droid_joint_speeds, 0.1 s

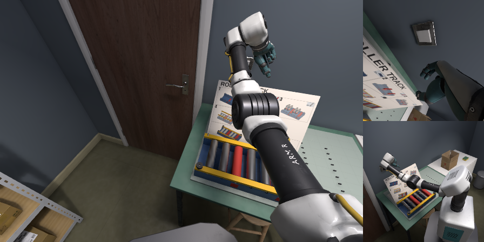R joints 75 14 37 -35 -90 -7, 598 -505 334, -44 -47 -77, 85 -50 -18, 41, tips 15 19 124, 24 75 125, 6 75 125, -10 40 66, -21 40 59. Torso joints 448. Base. Camera 74 -20 653, 69 -14 -71, -20 -98 0

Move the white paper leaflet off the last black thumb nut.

[0.01, -0.01, -0.02, -0.01, 0.01, 0.01, 0.57, 0.000, 0.000, 0.000, 0.000, 0.000, 0.000, 0.000, 0.000, 0.000, 0.000, 0.000, 0.000, 0.000, 0.000, 0.000, 0.000, 0.000, 0.000, 0.00]
